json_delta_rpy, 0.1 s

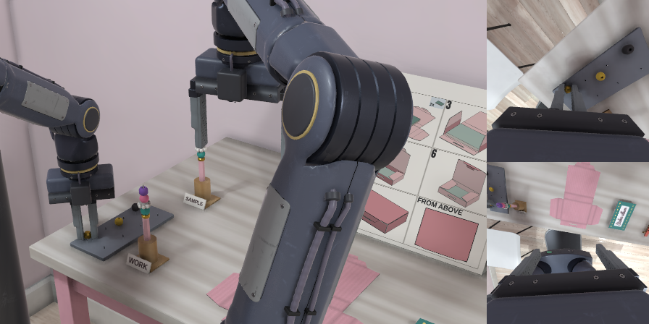R 367 -86 305, 0 0 -100, 0 -100 0, 110. L 495 267 21, 0 0 -100, 52 -85 0, 13. Base. Camera -455 -413 717, 83 33 -44, 36 -93 -1

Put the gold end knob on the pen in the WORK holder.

{"left": {"position": {"x": 0.3, "y": -0.2, "z": 15.5}, "rotation": {"roll": 0.0, "pitch": 0.0, "yaw": 3.7}, "grip": 0.09}}
